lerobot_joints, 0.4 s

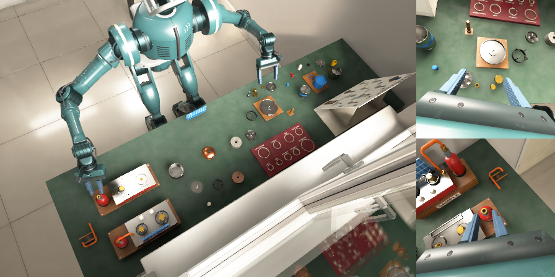R joints 23 68 -7 84 -124 70 19, 520 -589 125, 54 -20 -82, -36 -93 -1, 29. L joints -19 53 31 127 -118 81 5, 395 411 111, 56 -10 -82, -17 -99 0, 84. Torso joints 317. Base. Camera 915 -411 1299, -29 28 -92, 52 85 9
{"right_j1.pos": 23.0, "right_j2.pos": 67.5, "right_j3.pos": -7.1, "right_j4.pos": 84.1, "right_j5.pos": -123.6, "right_j6.pos": 70.5, "right_j7.pos": 18.9, "right_grip.pos": 26, "left_j1.pos": -18.8, "left_j2.pos": 53.2, "left_j3.pos": 31.5, "left_j4.pos": 126.8, "left_j5.pos": -117.8, "left_j6.pos": 81.2, "left_j7.pos": 4.8, "left_grip.pos": 76, "t1.pos": 316.9, "forward.pos": 0.0, "left.pos": 0.0, "turn_left.pos": 0.0}

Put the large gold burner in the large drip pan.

{"right_j1.pos": 1.6, "right_j2.pos": 74.2, "right_j3.pos": 10.7, "right_j4.pos": 89.0, "right_j5.pos": -108.0, "right_j6.pos": 66.2, "right_j7.pos": 3.6, "right_grip.pos": 26, "left_j1.pos": -21.9, "left_j2.pos": 52.5, "left_j3.pos": 31.2, "left_j4.pos": 124.8, "left_j5.pos": -109.9, "left_j6.pos": 78.8, "left_j7.pos": -12.0, "left_grip.pos": 32, "t1.pos": 315.8, "forward.pos": -0.1, "left.pos": -0.2, "turn_left.pos": 0.0}
